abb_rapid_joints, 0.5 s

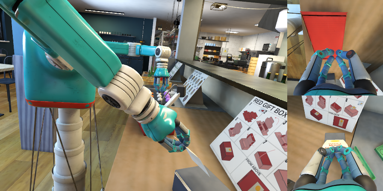R joints 53 130 -91 133 -15 -5 -112, 348 -512 962, 75 8 -65, -37 -76 -53, 0, tips 0 -6 124, 7 0 123, 0 7 123, -7 0 123. L joints 86 36 -71 90 92 -82 -63, 477 57 957, 2 -16 -99, 69 71 -10, 10, tips 0 11 123, 12 0 123, 0 -12 123, -11 0 123. Torso joints 426. Base. Camera 149 -870 1180, 23 94 -26, 97 -22 10
T_ROB_R: MoveAbsJ [53.0,129.9,-91.2,133.2,-14.9,-5.2,-112.0], vmax, fine, tool0;
T_ROB_R: g_MoveTo 0.0;
T_ROB_R: Set_thumb [0.0,-6.2,123.5];
T_ROB_R: Set_index [6.9,0.0,123.1];
T_ROB_R: Set_middle [0.0,6.7,123.1];
T_ROB_R: Set_ring [-7.0,0.0,123.2];
T_ROB_L: MoveAbsJ [86.4,36.4,-71.3,90.4,92.4,-81.8,-62.9], vmax, fine, tool0;
T_ROB_L: g_MoveTo 10.2;
T_ROB_L: Set_thumb [0.0,11.5,123.4];
T_ROB_L: Set_index [12.2,0.0,123.4];
T_ROB_L: Set_middle [0.0,-12.2,123.5];
T_ROB_L: Set_ring [-11.5,0.0,123.4];
Set_torso [425.6];
Set_base [0.0,0.0,0.0];

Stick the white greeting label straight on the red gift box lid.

T_ROB_R: MoveAbsJ [31.4,120.4,-60.8,135.9,13.8,-19.1,-130.9], vmax, fine, tool0;
T_ROB_R: g_MoveTo 0.5;
T_ROB_R: Set_thumb [0.0,4.3,117.7];
T_ROB_R: Set_index [-6.5,0.0,115.3];
T_ROB_R: Set_middle [0.0,-7.1,114.4];
T_ROB_R: Set_ring [7.5,0.0,114.5];
T_ROB_L: MoveAbsJ [86.3,36.3,-71.3,90.4,92.4,-81.8,-62.8], vmax, fine, tool0;
T_ROB_L: g_MoveTo 10.0;
T_ROB_L: Set_thumb [0.0,11.1,123.3];
T_ROB_L: Set_index [12.2,0.0,123.5];
T_ROB_L: Set_middle [0.0,-12.1,123.5];
T_ROB_L: Set_ring [-11.4,0.0,123.4];
Set_base [-0.1,0.0,0.0];
